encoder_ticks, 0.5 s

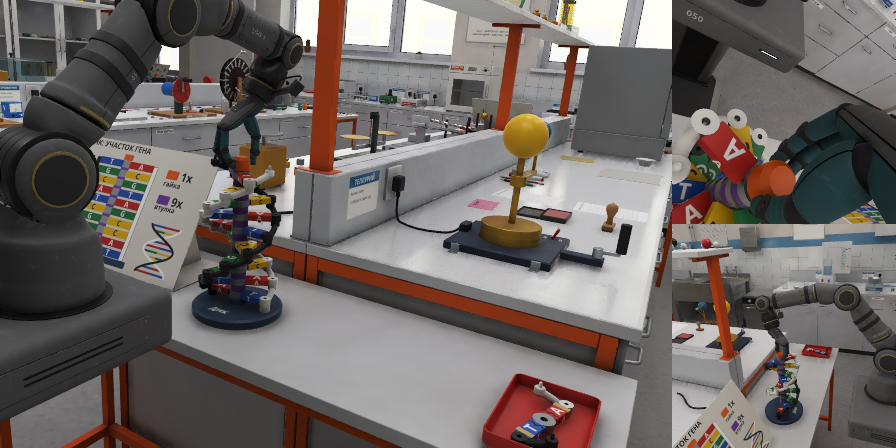R joints 10 32 16 71 8 99 -142, 468 36 300, 15 -9 -99, -83 53 -17, 25, tips 13 20 105, 18 58 105, 3 58 105. Torso joints 573. Base. Camera -341 -646 487, 83 49 -27, 52 -85 7
2161,2415,2233,2861,2138,3174,429,25,13,20,105,18,58,105,3,58,105,573,0,0,2048

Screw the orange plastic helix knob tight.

2189,2251,2153,3088,2337,2869,943,10,14,38,99,17,46,102,4,52,103,573,0,0,2048
